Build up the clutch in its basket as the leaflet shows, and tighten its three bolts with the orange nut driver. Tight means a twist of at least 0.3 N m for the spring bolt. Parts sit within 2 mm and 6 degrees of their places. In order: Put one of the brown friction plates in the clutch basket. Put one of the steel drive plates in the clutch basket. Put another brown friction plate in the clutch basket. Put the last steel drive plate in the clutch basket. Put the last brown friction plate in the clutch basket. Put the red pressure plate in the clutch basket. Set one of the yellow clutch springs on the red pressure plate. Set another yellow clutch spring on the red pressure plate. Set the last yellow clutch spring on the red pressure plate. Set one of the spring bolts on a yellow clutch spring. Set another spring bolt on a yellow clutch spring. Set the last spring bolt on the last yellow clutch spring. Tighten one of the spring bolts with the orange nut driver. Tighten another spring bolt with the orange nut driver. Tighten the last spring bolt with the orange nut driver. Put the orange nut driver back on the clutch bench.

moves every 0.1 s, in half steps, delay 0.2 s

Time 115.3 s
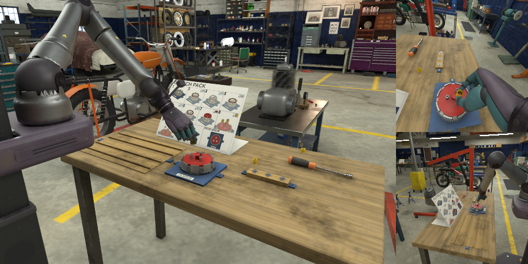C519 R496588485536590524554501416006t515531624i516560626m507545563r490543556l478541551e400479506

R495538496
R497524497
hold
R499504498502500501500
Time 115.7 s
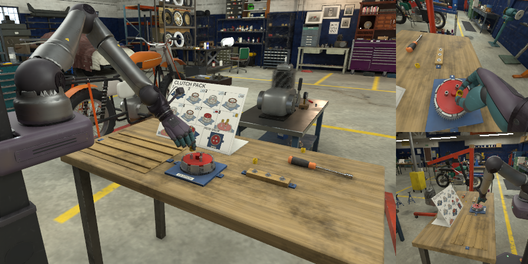C519 R495595485536590524555501416006t515531624i516560626m507545563r490543556l478541551e401485510

hold
hold
hold
R501500498
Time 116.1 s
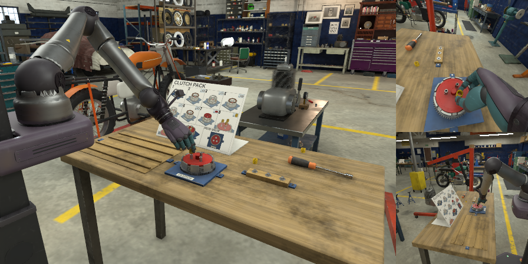C519 R495597485535590525555502416006t515531624i516560626m507545563r490543556l478541551e401486511

R500502500498500499500
R499506502
R499510502
R500512500
R501512498
R499512498
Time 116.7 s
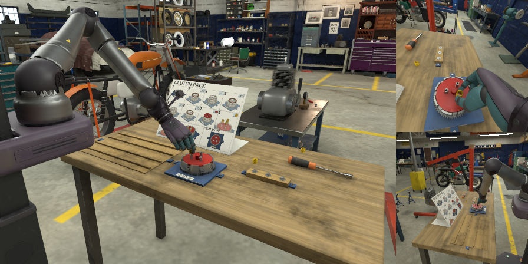C519 R494597485536590524555501416006t515531624i516560626m507545563r490543556l478541551e401488511

R499512498
R499514498
R501514498
R501514496
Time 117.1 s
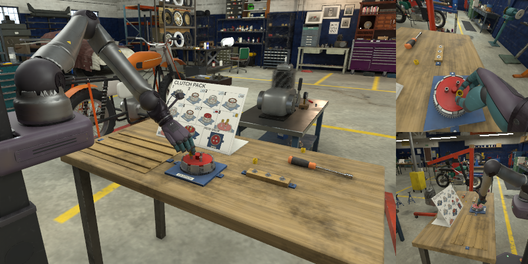C519 R494599485536590524555501416006t515531624i516560626m507545563r490543556l478541551e401490512

R501512496
hold
R501504498
hold
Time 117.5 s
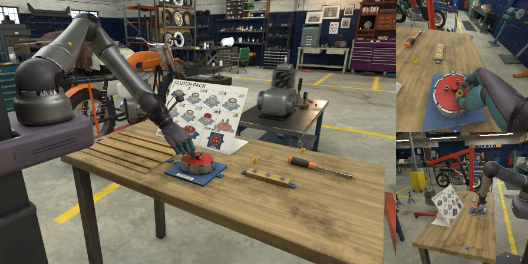C519 R494602485536590524555501416006t515531624i516560626m507545563r490543556l478541551e401492513

hold
hold
Rt500504499i501495499
Rt501500500i500499500
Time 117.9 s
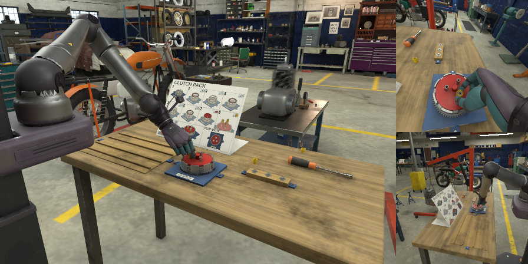C519 R494602485536590524555501416006t515531624i516560626m507545563r490543556l478541551e402493513

Rt500498500i500502500
Rt500496500i499504500
Rt500494500i500508499m500500502r500499502l500499501
Rt500496500m500501504r500497503l501497503
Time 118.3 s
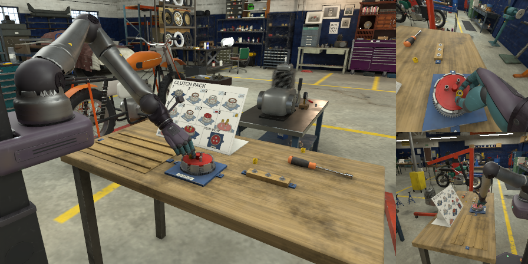C519 R494602485536590524555501416008t515530624i515561626m507545563r490543556l478541551e402493513

Rt500499500i500504499m500500505r500499505l500498505
Rm500498507r500499503l500499503
Ri500499500r500501505l500500502
R501496496m500499504r500499505l501500502
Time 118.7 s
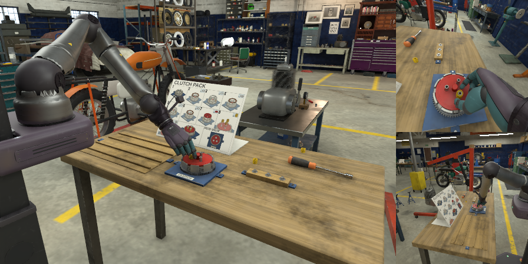C519 R494602485536590524555501416017t515525624i515569625m507545567r490541559l479539554e401493513

R501488496
R499480496m500500502r500500502
R499468498r500500501l500500502
R499456498
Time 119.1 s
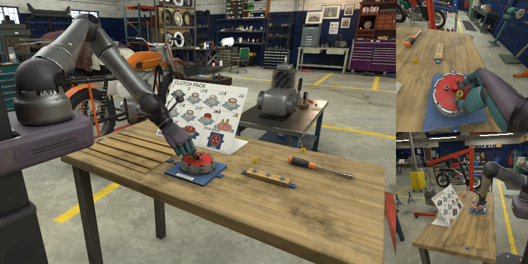C519 R494602485536590524555501416015t515526624i515568625m507543573r490540565l479539557e402492513

R501454498499500502500
R501460498l500500501
R501470496
R501482496
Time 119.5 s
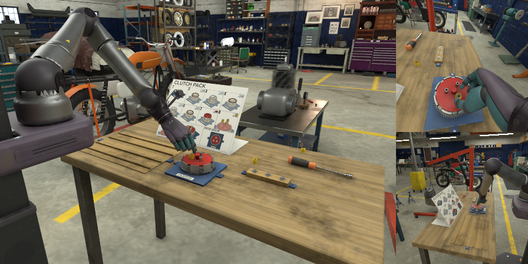C519 R494596485535590524555501416015t515526624i515568625m507543574r490540566l479539559e400486511

hold
hold
hold
B501499500
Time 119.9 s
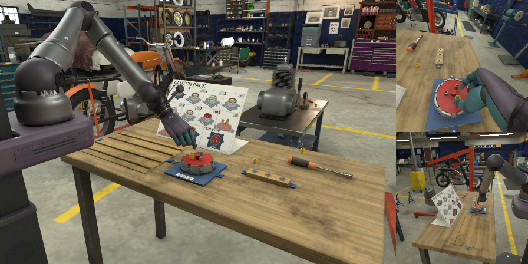C519 R494592485535591524555501416015t515526624i515568625m507543574r490540566l478539559e400482508

B503494500
B508485500
B515474500
B521464501
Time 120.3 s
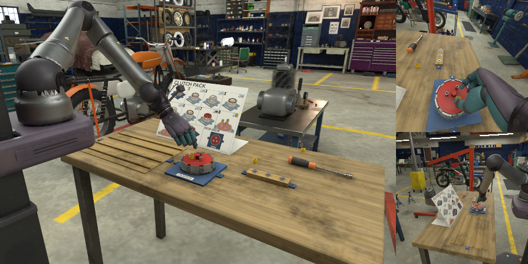C519 R496592485535591524555501416015t515526624i515568625m507543574r490540566l478539559e401482508

B525455501
B528449501
B530446500
B531445500
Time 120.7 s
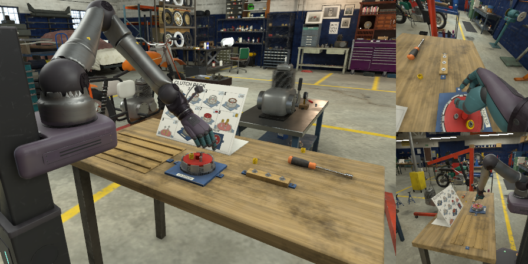C519 R515592482535591524555501416015t515526624i515568625m507543574r490540566l478539559e418483506

B530446501
B528449501
B525454501
B522461500
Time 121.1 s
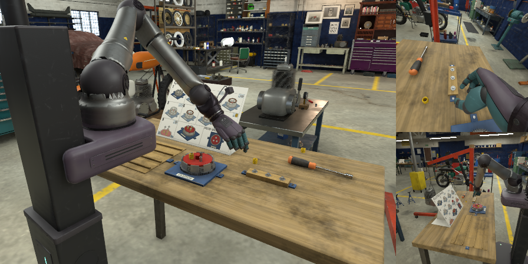C519 R542593478535591524555501417015t515526624i515568625m507543574r490540566l478539559e445482501

B517469500
B511479500
B505490500
hold
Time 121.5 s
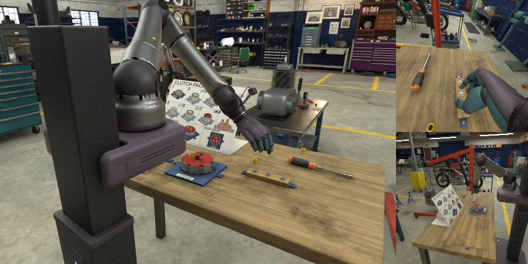C519 R561593475534591524555501417015t515526624i515568625m507543574r490540566l478539559e465482498

hold
hold
hold
hold
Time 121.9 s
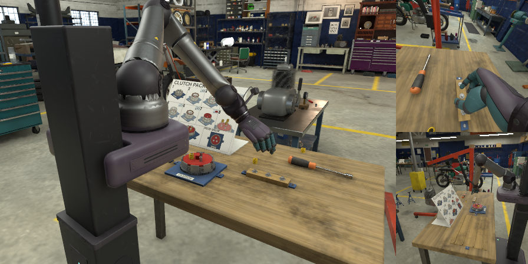C519 R561592475535591524555501417015t515526624i515568625m507543574r490540566l478539559e467482497

hold
hold
R512500508500498500500t500497500i500503500
R529502523500496500500
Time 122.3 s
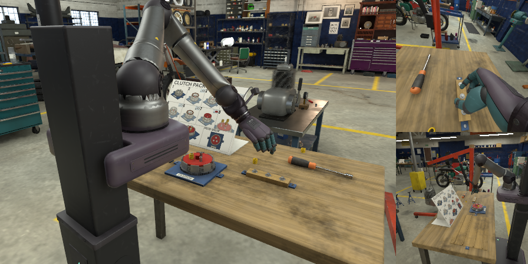C519 R562592475535591524555501417015t515526624i515568625m507543574r490540566l478539559e468482497

R557504548498490499500
R581506572497486497500
R599506588493484494500
R608508599493482494500
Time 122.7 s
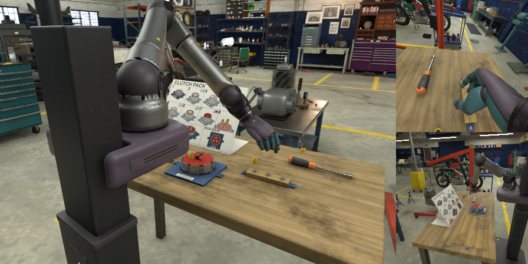C519 R567593479534591524558500418019t515523624i515571625m507543574r490540566l478539559e470483498

R612514602495482494500
R614522600499480498500e589548503
R615532599502480501500e604548493
R613540598505478504500e618548483
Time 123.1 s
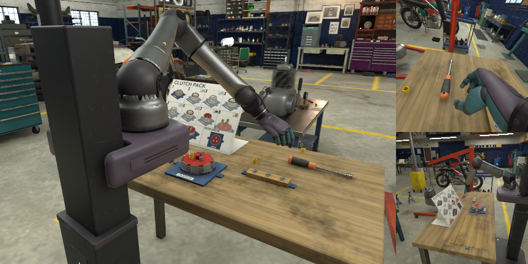C519 R584595495534591524565496424019t515523624i515571625m507543574r490540566l478539559e480490500

R610544595507478504500
R601542588507480504500
R583534571505484504500
R562524552504488501500
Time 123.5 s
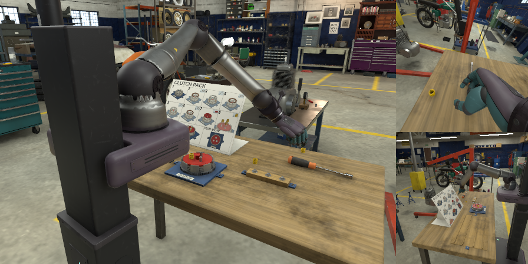C519 R602601511529591530573498432019t515523624i515571625m507543574r490540566l478539559e497498498

R537512530
hold
hold
hold
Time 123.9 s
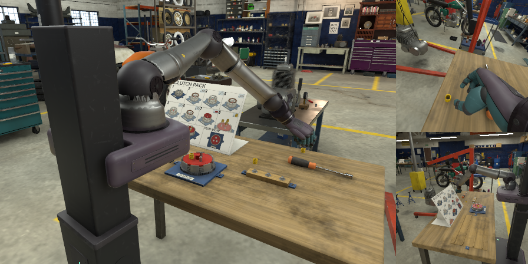C519 R612605519526591533578500437019t515523624i515571625m507543574r490540566l478539559e509505494

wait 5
R498498499
hold
hold
R497504503
R498510508
R497520516498500499500
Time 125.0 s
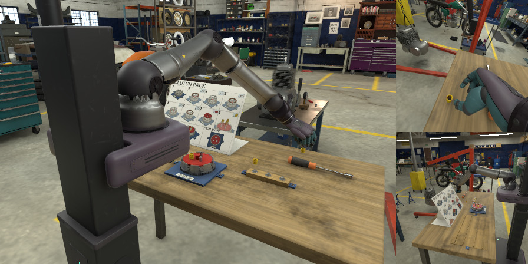C519 R612605520527590533578500437019t515523624i515571625m507543574r490540566l478539559e509506494

R500526523
R501528523
R504528520
R506524514
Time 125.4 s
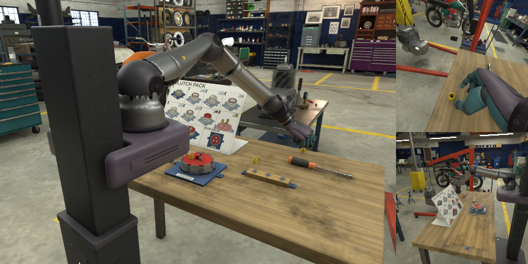C519 R612608522527591533578500437019t515523624i515571625m507543574r490540566l478539559e509509495

R507522511
R506516508
R505512506
R503506503
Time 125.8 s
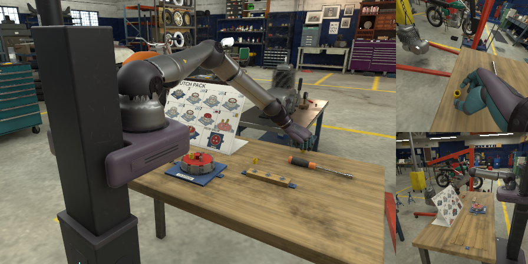C519 R613612525527591532578499437019t515523624i515571625m507543574r490540566l478539559e510514495

hold
hold
Rt500505500i500496500
hold
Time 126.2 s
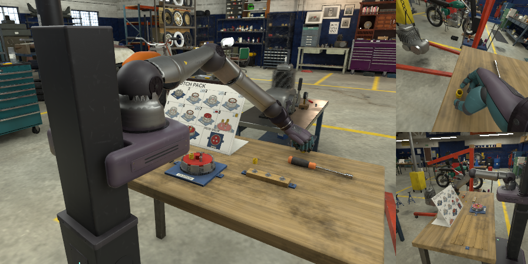C519 R614614526527591532578499437019t515523624i515571625m507543574r490540566l478539559e511517495

hold
Rt500504500i500496500
hold
Rt500503500i500496500
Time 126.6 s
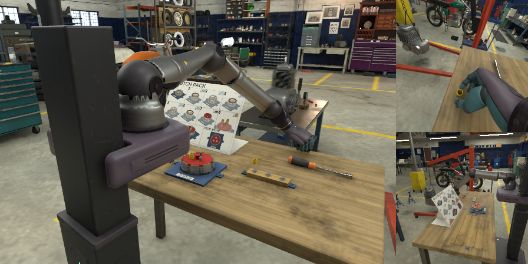C519 R614614526527591532578500437013t515527624i516567625m507543574r490540566l478539559e511517495

Rt500503500i500496500
Rt500503500i500496500
Rt500503500i500498500
Rt500502499i500497499
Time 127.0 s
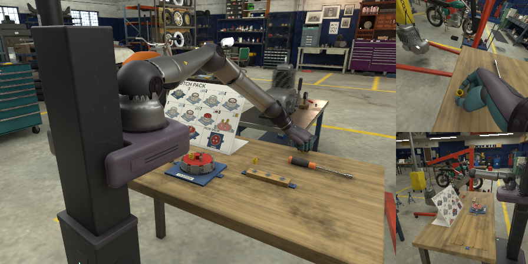C519 R614614526527591532578500437007t515531624i516563625m507543574r490540566l478539559e511517495

Rt500507498i501493498m500500497r500500497l501501498
Ri501492498
Rt500508498i501492498m500500497r500500497l501500497
Rm500500497r500500497l500500498
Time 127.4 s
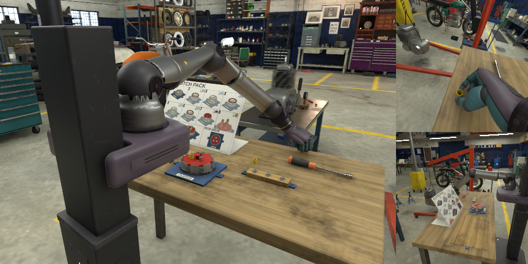C519 R614614526527591532578500437006t515532624i515562625m507543573r490540565l479539559e511517495

Rm500500497l500500498
Rm500500497r500500497l500500498
hold
Rt501508498m500500497r500500497l500501498
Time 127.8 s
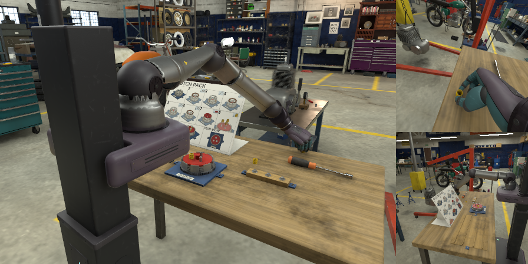C519 R614614526527591532578500437005t515532624i515561625m507543568r490540561l479540555e511517495

hold
Rm500500497r500501498l500501498
R499496498
R499494498
R501488498m500501498r499501499l500501499
R501482498
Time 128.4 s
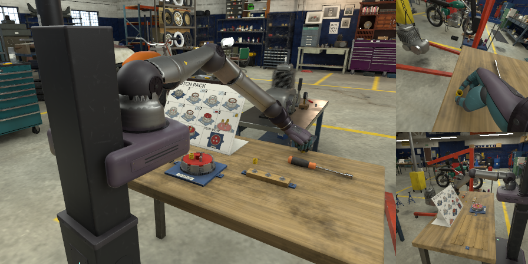C519 R614614526527591532578500437005t515532624i515561625m507544564r491541557l479541552e511517495

R501472498
R499464498r500501499l500500499
R498456499
R498454499
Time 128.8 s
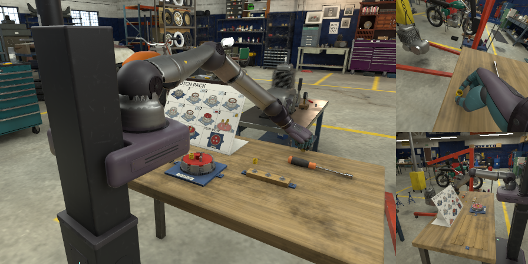C519 R614612526527591532578499437006t515532624i515561625m507545563r490542557l478542552e511515495

R498460499
R498468499
R499480498
hold
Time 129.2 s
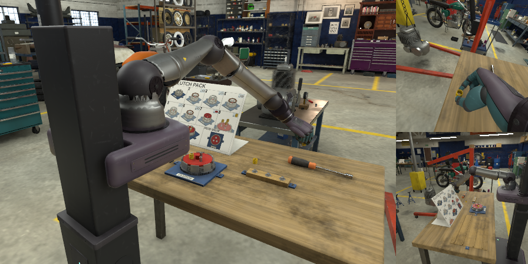C519 R614605526527591532578499437006t515532624i515561625m507545562r490542556l478542551e510510495

hold
hold
R491492483500496500500
R479484467500490500500
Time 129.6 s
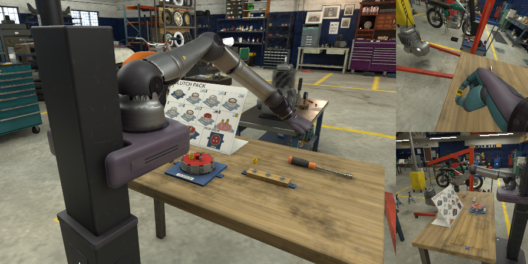C519 R614603526527591532578500437006t515532624i515561625m507545562r490542556l478542551e510508494

R459470436500482500500
R439458409500476500500
R425448386500470500500
R416446375502468501500
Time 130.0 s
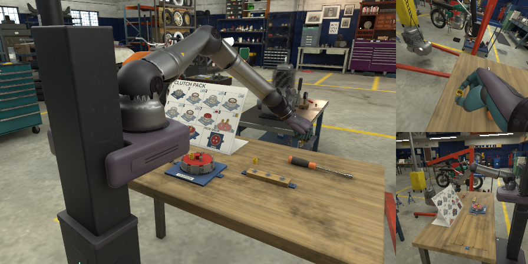C519 R610600521525591534581499442006t515532624i515561625m507545562r490542556l478542551e508503494

R411450370502466501500
R408456366502464501500e470410460
R405466363499464502500e480426461
R403474361499462502500e490442462
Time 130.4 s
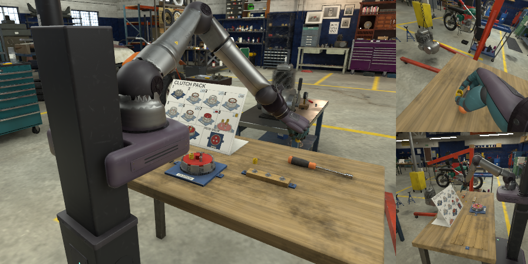C519 R597592502519590538590499457006t515532624i515561625m507545562r490542556l478542551e500485490

R406482366501464502500
R410486373502466501500
R427488395502472501500
R445490423502478501500
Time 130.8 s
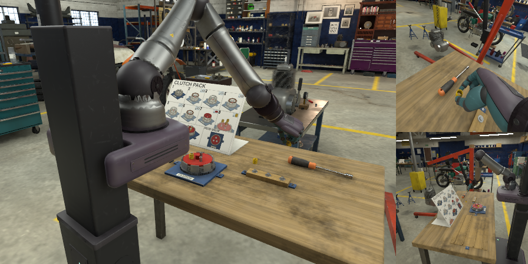C519 R581588481511591541597500476006t515532624i515561625m507545562r490542556l478542551e498475485

R467492455e515492486
R484496477e506498493
hold
hold
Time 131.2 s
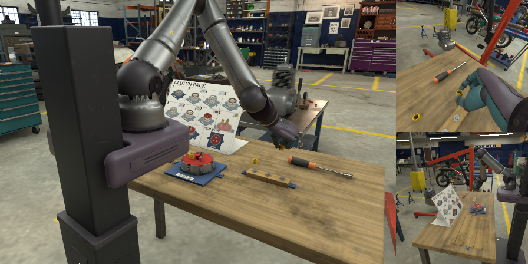C519 R573586469506590543599500487006t515532624i515561625m507545562r490542556l478542551e501471480

hold
hold
B498503500
B494510500
B489521500
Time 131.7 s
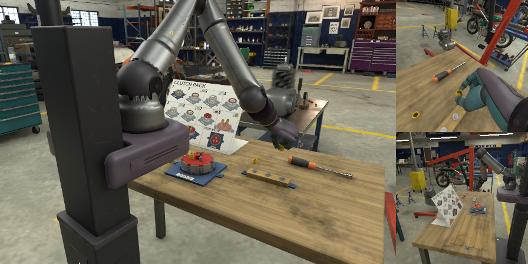C519 R572586469505590543599500488006t515532624i515561625m507545562r490542556l478542551e501471480

B483532500
B477541500
B473547500
B471552500
